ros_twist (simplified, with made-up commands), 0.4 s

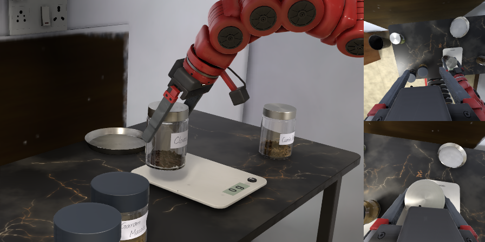R 637 -3 864, 51 3 -86, 6 -100 0, 73. L 697 172 1147, 0 0 -100, 0 -100 0, 80. Camera 39 737 1180, 57 -76 -30, -79 -61 6

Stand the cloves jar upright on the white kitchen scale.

right_twist: {linear: {x: -0.018, y: -0.120, z: -0.027}, angular: {x: 0.00, y: 0.00, z: -0.09}}
right_gripper: {position: 0.056}
left_twist: {linear: {x: 0.000, y: 0.001, z: 0.000}, angular: {x: 0.00, y: 0.00, z: 0.00}}
left_gripper: {position: 0.080}
